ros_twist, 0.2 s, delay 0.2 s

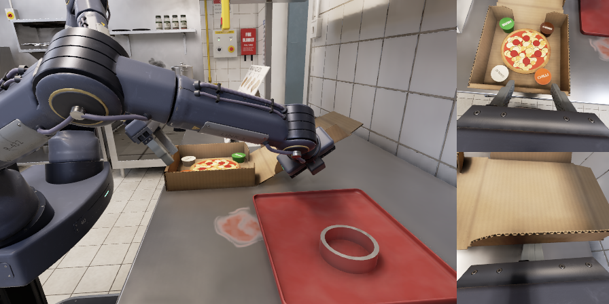R 734 -59 922, 42 69 -60, 82 1 58, 0. L 387 2 947, 57 1 -82, 1 -100 0, 71. Base. Camera 511 -633 1170, 4 94 -33, 100 -5 -4

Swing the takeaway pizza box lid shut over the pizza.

right_twist: {linear: {x: -0.088, y: -0.001, z: 0.093}, angular: {x: -0.01, y: 0.35, z: -0.01}}
right_gripper: {position: 0.000}
left_twist: {linear: {x: 0.000, y: 0.000, z: 0.000}, angular: {x: 0.00, y: 0.00, z: 0.00}}
left_gripper: {position: 0.071}
cmd_vel: {linear: {x: 0.000, y: 0.000}, angular: {z: 0.00}}
